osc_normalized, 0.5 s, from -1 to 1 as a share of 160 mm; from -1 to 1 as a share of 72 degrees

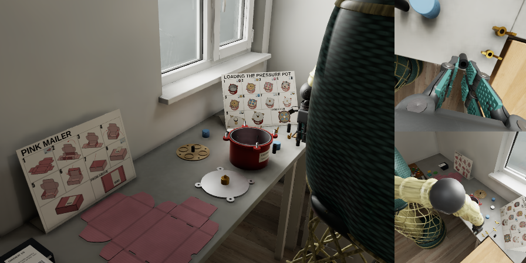R 633 -476 58, 0 1 -100, 32 -95 -1, 17. Base. Camera -343 756 810, 76 -49 -44, -54 -84 0

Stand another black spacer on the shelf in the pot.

[0.027, 0.118, 0.556, 0.002, 0.001, 0.000, 0.80, 0.001, 0.000, 0.001]
